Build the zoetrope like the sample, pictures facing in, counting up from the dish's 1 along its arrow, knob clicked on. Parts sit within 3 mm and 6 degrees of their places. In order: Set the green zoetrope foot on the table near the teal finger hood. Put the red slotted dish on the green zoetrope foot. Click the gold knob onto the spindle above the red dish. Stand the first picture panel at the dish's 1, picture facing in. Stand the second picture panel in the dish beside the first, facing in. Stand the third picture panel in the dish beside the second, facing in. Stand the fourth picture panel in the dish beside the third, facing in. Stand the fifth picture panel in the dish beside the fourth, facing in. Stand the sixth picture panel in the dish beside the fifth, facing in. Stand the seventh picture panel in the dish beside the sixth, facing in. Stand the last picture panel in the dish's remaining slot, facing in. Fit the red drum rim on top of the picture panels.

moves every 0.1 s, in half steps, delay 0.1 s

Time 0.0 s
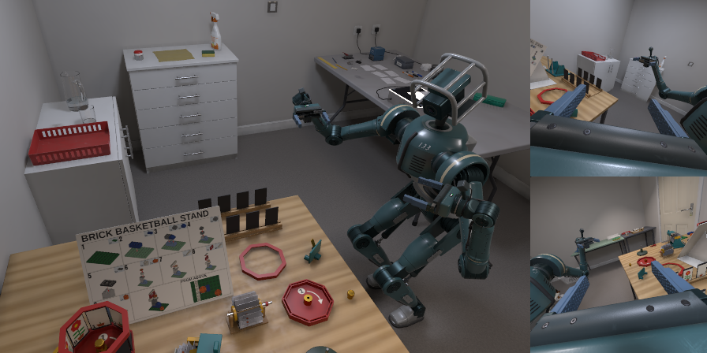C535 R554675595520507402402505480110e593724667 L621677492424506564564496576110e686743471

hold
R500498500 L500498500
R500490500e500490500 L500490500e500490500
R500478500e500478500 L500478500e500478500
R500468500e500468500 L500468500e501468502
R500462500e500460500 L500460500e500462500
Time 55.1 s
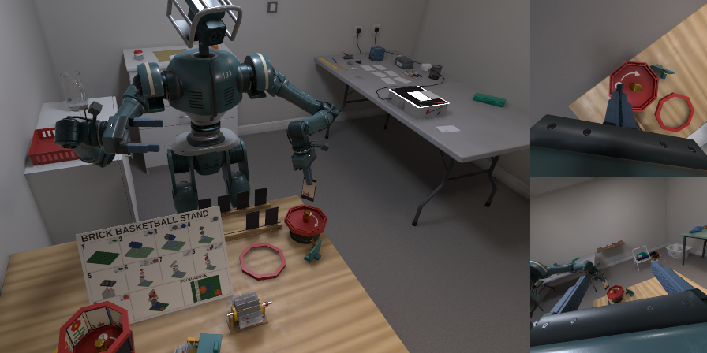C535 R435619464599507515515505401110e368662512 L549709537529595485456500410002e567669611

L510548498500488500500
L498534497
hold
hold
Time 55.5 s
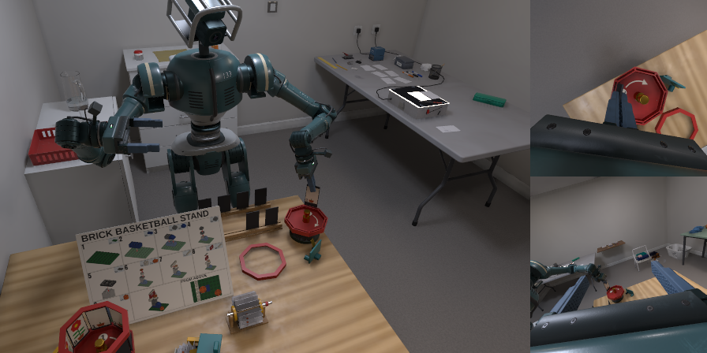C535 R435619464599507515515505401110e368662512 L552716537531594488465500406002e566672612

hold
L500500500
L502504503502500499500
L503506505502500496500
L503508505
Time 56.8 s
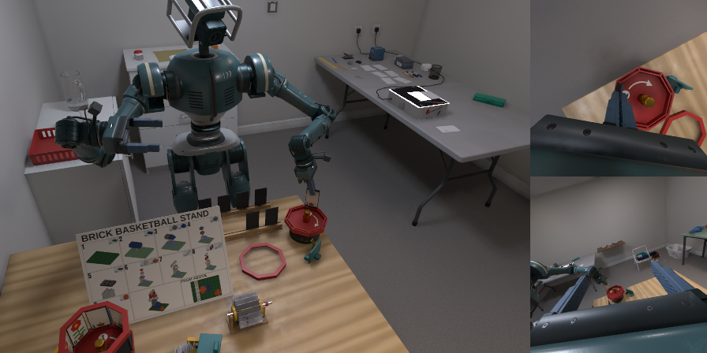C535 R435619464599507515515505401110e368662512 L553722538532594489465501406002e566673613

hold
hold
L500500500501498502522
hold
L500500500500500500500
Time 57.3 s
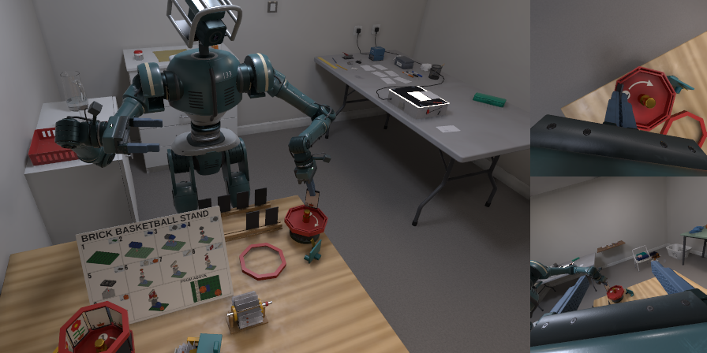C535 R435619464599507515515505401110e368662512 L553722538532594490465501406006e565674613

hold
hold
hold
L500496500
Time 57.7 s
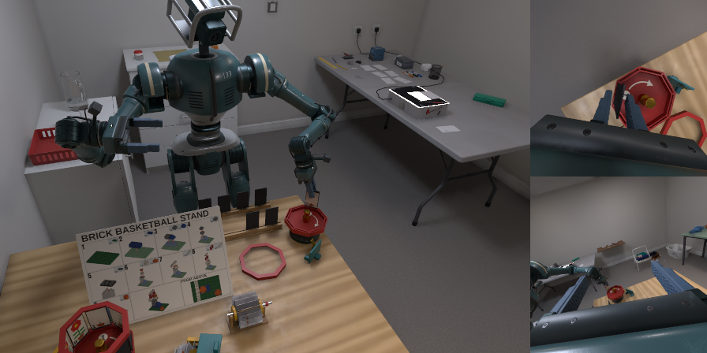C535 R435619464599507515515505401110e368662512 L553722538532594489465501406024e565674613

L500472500
L497444500500502500500
L484428502500516500500
L469428505500532500500
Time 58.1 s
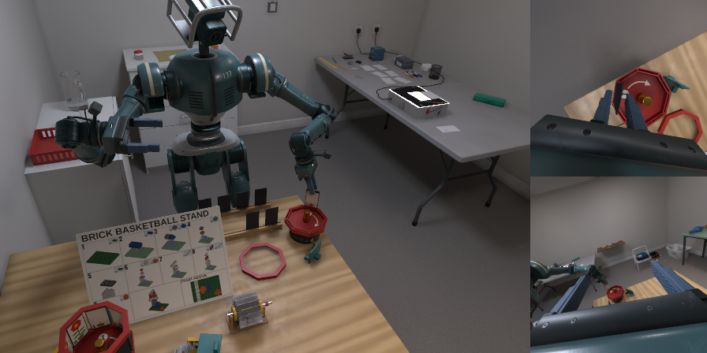C535 R435619464599507515515505401110e368662512 L552714538532594489463501407024e567671612

L455452505500548500500
L445482505502558499500
L439502507502564499500
L439508507501564502500
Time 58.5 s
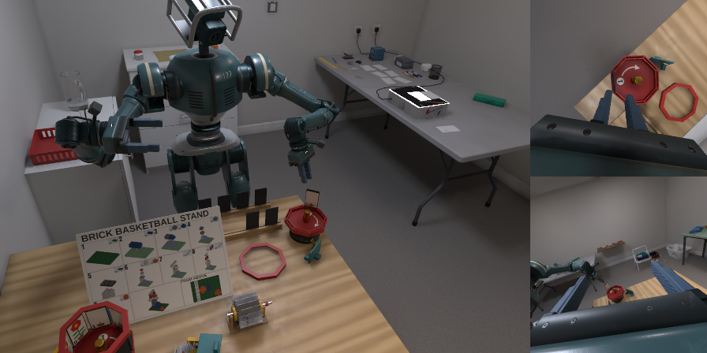C535 R435619464599507515515505401110e368662512 L543706539527594480437501423024e568668613

L439510507501562502500
L437510508501562502500
L437510508501562502500
L437510508500562500500
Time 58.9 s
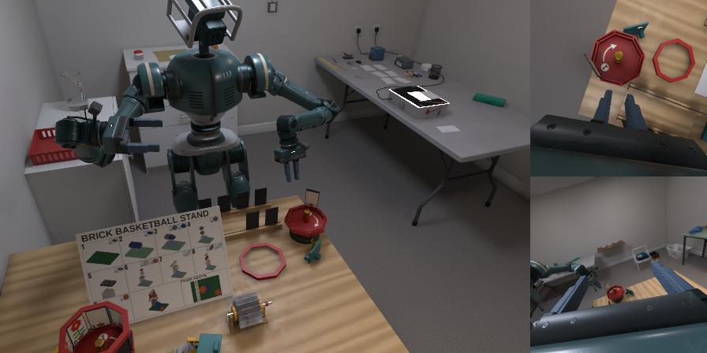C535 R435619464599507515515505401110e368662512 L530708541514595471409502460024e569668615

L435510509500564500500
L436510511501564502500
L438508509501562502500
L436508511500562500500
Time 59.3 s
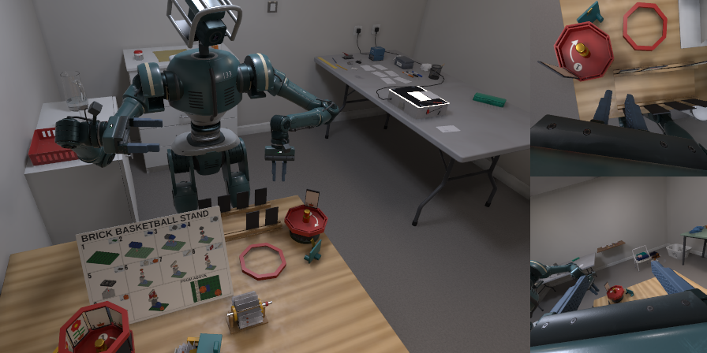C535 R435619464599507515515505401110e368662512 L517710543499595468400501505024e568669614

L438508512500562500500
L438510512500562500500
L440510513500562500500
L439510514502564499500
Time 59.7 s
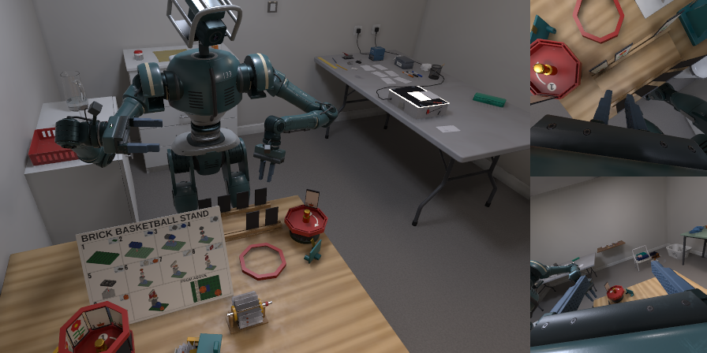C535 R435619464599507515515505401110e368662512 L502712546484595473416501554024e566671609

L439512514502564499500
L440518513500562500500
L445534512501556502500
L454548511500548500500
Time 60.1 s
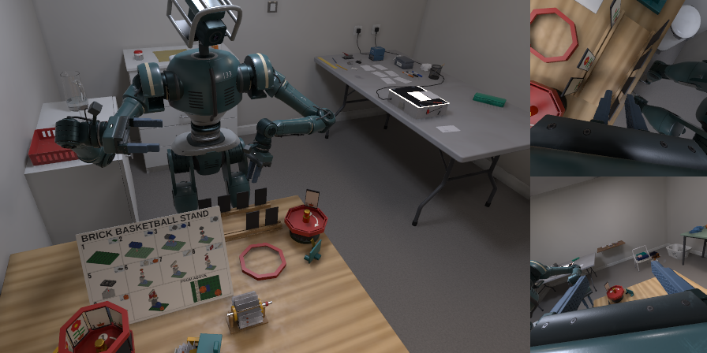C535 R435619464599507515515505401110e368662512 L490715548475595483445501583024e563674603

L471554508500532500500
L485550503500514500500
L497530502500504500500
L500510500
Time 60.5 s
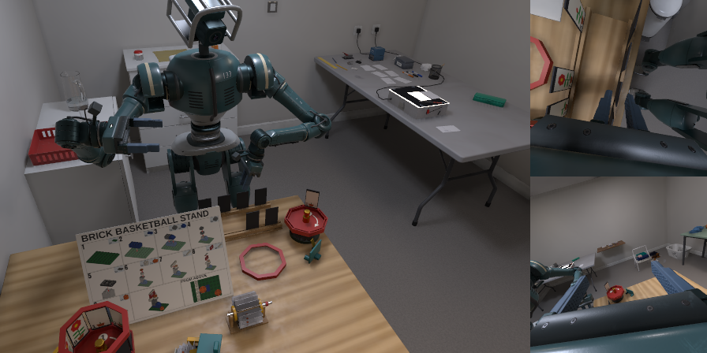C535 R435619464599507515515505401110e368662512 L483725550472595490467500594024e559678600

hold
L500500500
L500504500
L498520501
L497536500
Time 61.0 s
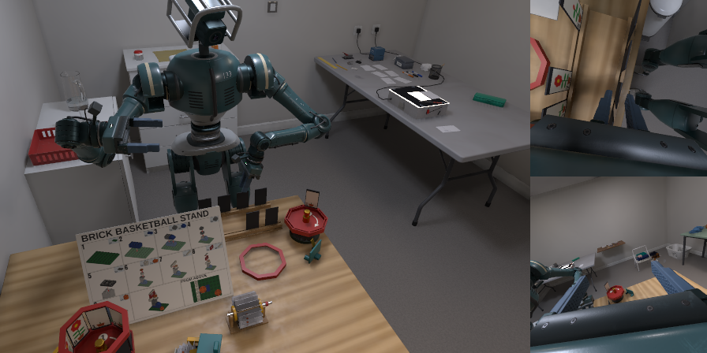C535 R435619464599507515515505401110e368662512 L483728550472595490467501594024e559679601

L496544501
L496542501501500502500
L498526501
L500508500
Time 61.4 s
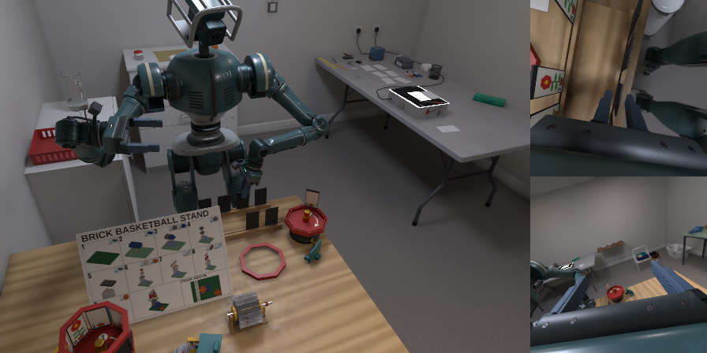C535 R435619464599507515515505401110e368662512 L483736550471595490467500595024e557682603

hold
L500500500500500500476
hold
hold
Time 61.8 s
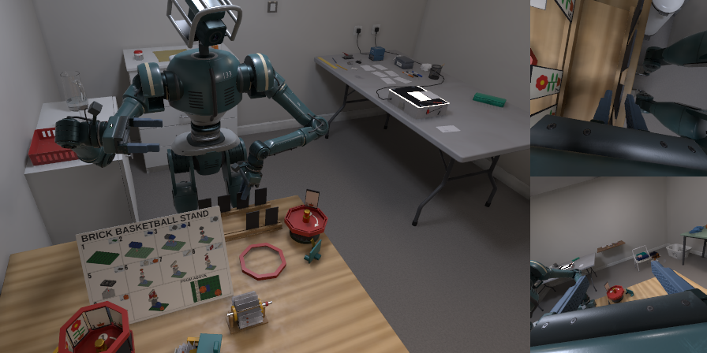C535 R435619464599507515515505401110e368662512 L483737550471595490467500595022e557682603

hold
hold
hold
hold
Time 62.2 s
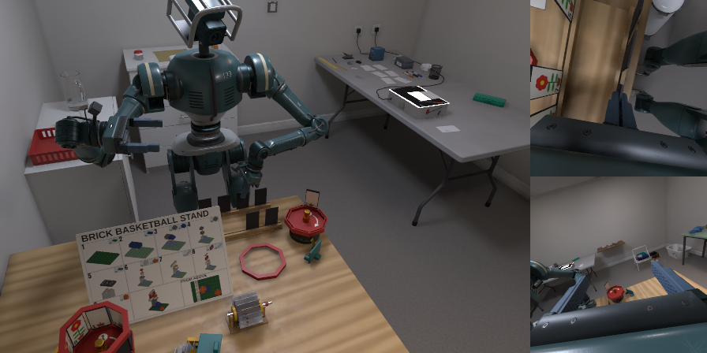C535 R435619464599507515515505401110e368662512 L482737550471595490467500595002e557682603

hold
L500468500e508486490
L500436500e512476482
L502410499
L506398498500496500500
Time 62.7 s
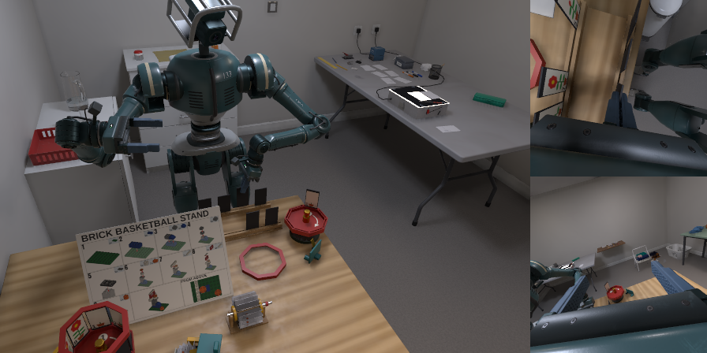C535 R435619464599507515515505401110e368662512 L483725550471595490467500594002e560678600

L521396488500486500500
L540406474502474499500
L564432455500458500500
L581460441500446500500
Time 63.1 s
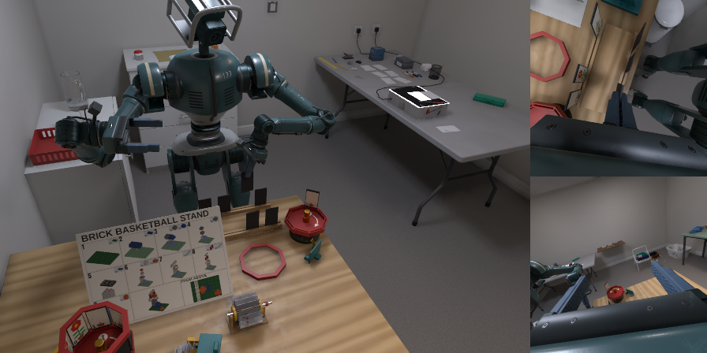C535 R435619464599507515515505401110e368662512 L490705545474595485450500587002e564670597

L594484436500438500500
L598496438500436500500
L603500445499436498500
L605500455499436498500
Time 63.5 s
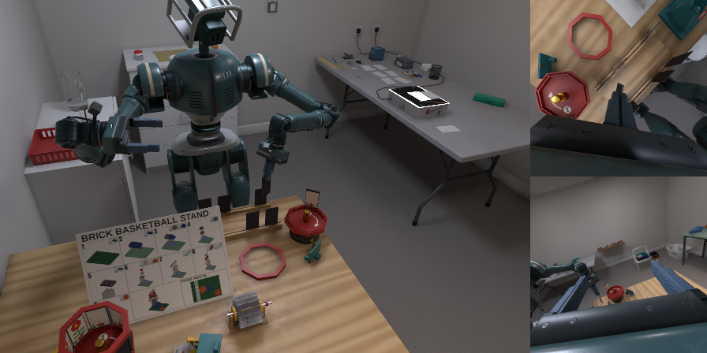C535 R435619464599507515515505401110e368662512 L511703531483595475416500555002e567666603

L609502467497434500500
L613502479497434500500
L615500493500436500500
L618500500500436500500
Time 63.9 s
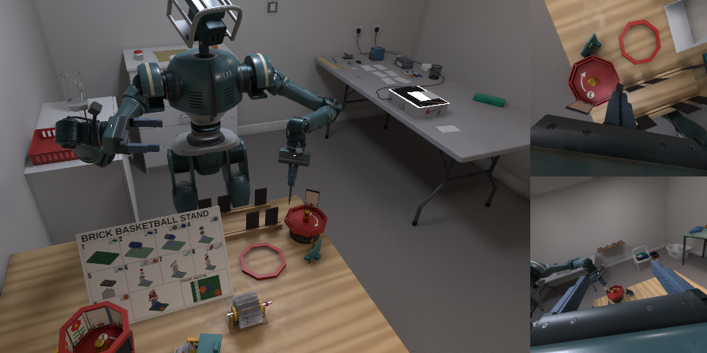C535 R435619464599507515515505401110e368662512 L535703527497595469400500509002e571662610

L615502507499438498500
L613508511500440497500
L590528510502450499500
L562550505500464500500
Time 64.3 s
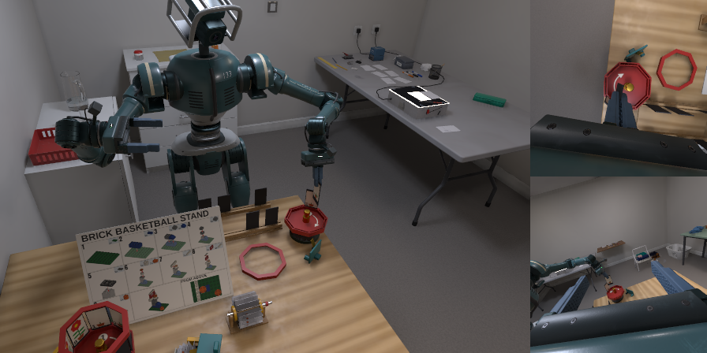C535 R435619464599507515515505401110e368662512 L558706529511595471406501467002e572660617

L532558500499480498500
L509554499499492498500
L497534500500498500500
hold
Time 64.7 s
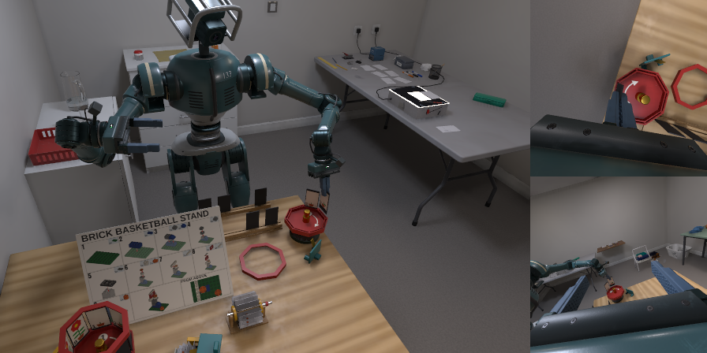C535 R435619464599507515515505401110e368662512 L562716529515595472409501458002e571662618

hold
hold
L500502500
L503506500
L503510500
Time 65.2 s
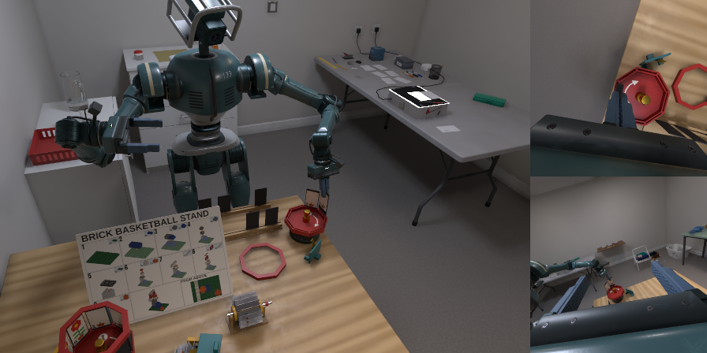C535 R435619464599507515515505401110e368662512 L562717529514595472409501458002e571663618

L502512499
L500512500
L500510500
L500510500
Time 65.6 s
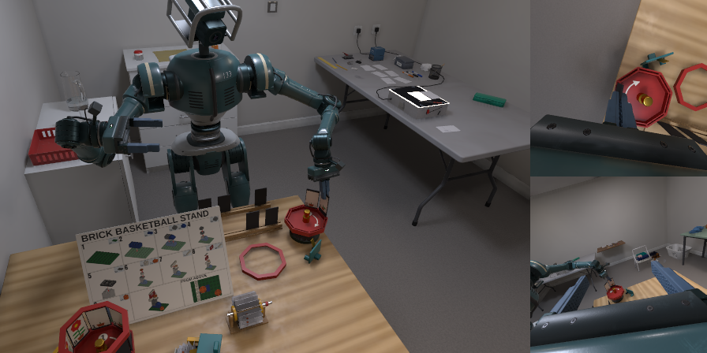C535 R435619464599507515515505401110e368662512 L563719529514595472409501458002e571664618

L500512500
L500512500
L500510500
L500508500
